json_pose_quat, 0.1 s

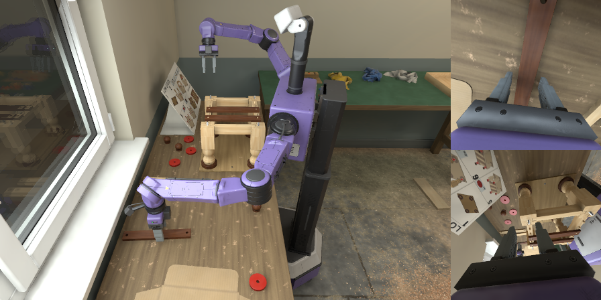R 491 -166 342, -13 41 -90, -95 -31 0, 40. L 430 599 28, -1 0 -100, 32 -95 0, 55. Base. Camera 14 1183 897, 22 -77 -60, -96 -28 0
{"right": {"position": [0.491, -0.166, 0.342], "rotation": [0.131, -0.788, 0.574, 0.180], "gripper": 0.040}, "left": {"position": [0.430, 0.599, 0.028], "rotation": [0.001, -0.986, -0.164, 0.003], "gripper": 0.055}, "base": [0.000, 0.000, 0.000]}

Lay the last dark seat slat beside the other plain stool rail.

{"left": {"position": [0.430, 0.599, 0.012], "rotation": [0.004, -0.987, -0.164, -0.001]}, "base": [0.000, 0.000, 0.001]}
